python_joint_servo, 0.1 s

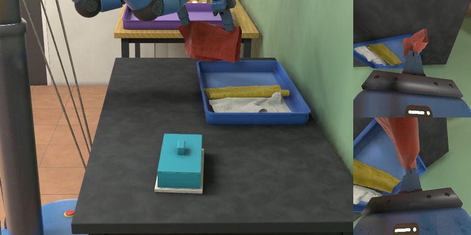R joints -20 32 78 -6 -89 69, 670 -30 189, 38 3 -92, 70 64 31, 2. L joints -5 17 103 18 -104 -38, 563 105 188, 22 -32 -92, 77 63 -4, 2. Torso joints 741. Base. Camera -452 -1767 673, 43 82 -38, 89 -46 1
right.servo_j([-0.341, 0.562, 1.369, -0.103, -1.549, 1.198])
right.gripper.move(0.002)
left.servo_j([-0.089, 0.298, 1.792, 0.316, -1.816, -0.670])
left.gripper.move(0.002)
torso.move(0.741)
base.move(0.000, 0.000, 0.000)

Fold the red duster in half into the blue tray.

right.servo_j([-0.309, 0.630, 1.237, -0.111, -1.453, 1.046])
right.gripper.move(0.000)
left.servo_j([-0.136, 0.333, 1.725, 0.315, -1.741, -0.508])
left.gripper.move(0.000)
